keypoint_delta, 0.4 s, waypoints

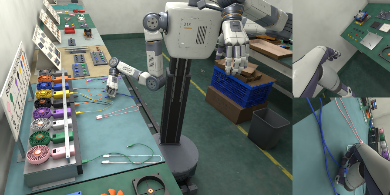R -204 794 1232, -39 91 -13, 32 0 -95, 0, tips 18 37 103, 19 59 104, 6 44 70, -10 40 62, -21 39 56. L 276 293 690, 0 100 0, -4 0 100, 96, tips 15 12 123, 21 -106 124, 4 -106 125, -13 -107 122, -28 -104 102. Base. Camera 791, 3 54 84, 100 -5 0

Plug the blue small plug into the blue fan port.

R496499503496500502507500483t500492503i498507504m500499503r500501503l500500502 L500500500 B500500500
